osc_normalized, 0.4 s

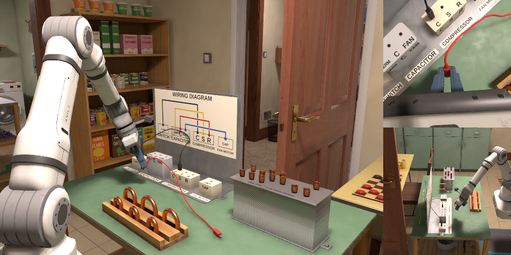R 525 291 907, 30 -22 -93, -60 -80 -1, 11. Base. Camera -118 -631 1296, 67 70 -23, 72 -69 -1

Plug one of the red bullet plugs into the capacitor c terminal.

[0.185, 0.067, 0.167, -0.170, -0.289, 0.304, 1.00, 0.000, 0.000, 0.000]
